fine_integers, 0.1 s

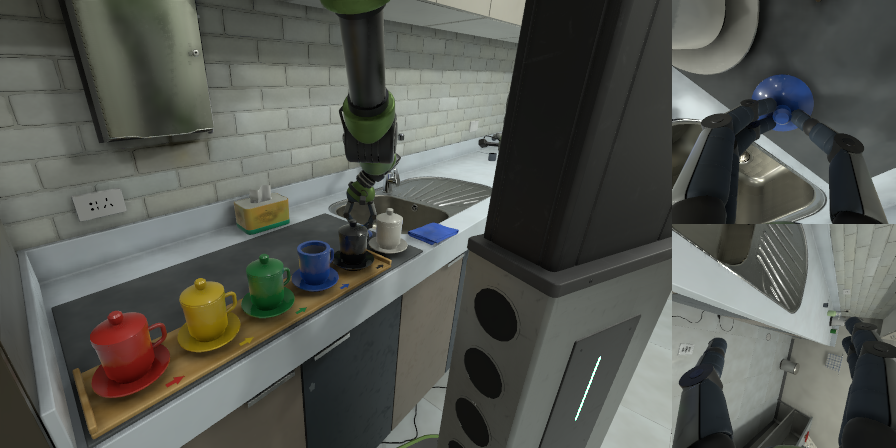R 426 -457 252, 70 -48 -52, 43 -30 85, 126, tips 0 -75 146, 12 74 147, -12 74 147. L 561 -43 45, 0 0 -100, 47 88 0, 15, tips 0 16 146, 12 -17 146, -12 -16 147. Base. Camera -343 418 482, 85 -35 -39, -39 -92 -1
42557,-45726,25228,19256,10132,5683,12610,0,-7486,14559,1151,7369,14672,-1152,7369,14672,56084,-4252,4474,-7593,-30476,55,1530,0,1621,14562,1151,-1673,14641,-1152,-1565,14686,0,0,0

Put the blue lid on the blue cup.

42542,-45713,25235,19255,10133,5682,12610,0,-7483,14560,1152,7360,14675,-1151,7360,14675,56066,-4242,4468,-7588,-30481,59,1075,0,1621,14462,1152,-1173,14641,-1152,-1219,14681,12,3,-4
